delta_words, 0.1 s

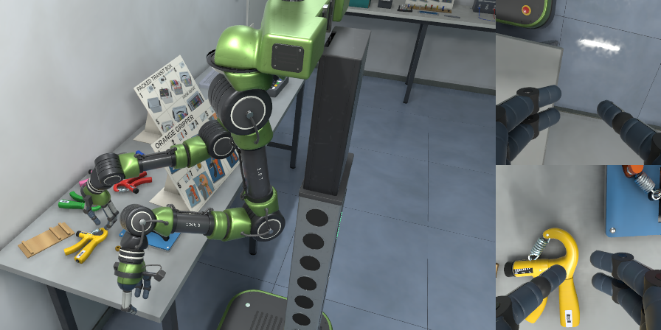R -447 961 1036, 3 100 -2, 96 -3 -29, 22, tips 0 -20 146, 12 19 147, -12 19 147. L -264 937 715, 1 100 2, -22 2 -98, 33, tips 0 26 146, 12 -24 146, -12 -24 146. Base. Camera 1035, 1 57 82, 100 -3 0

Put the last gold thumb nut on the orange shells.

R right 39 down 19 near 39 tipaway 1 cw 10 open 1t500500500i500500500m500499500 L right 0 close 1t500500500i500500500m500500500 B500500500
